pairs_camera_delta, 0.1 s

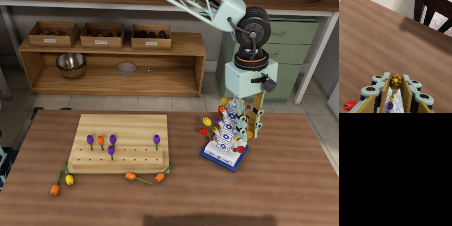R 250 59 928, 12 81 57, -93 30 -23, 23. Base. Camera 870, 5 -75 -66

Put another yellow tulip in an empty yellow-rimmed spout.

position x=-2 y=+2 z=+5 grip=-6 | base forward=+0 left=+0 turn_left=+0.0
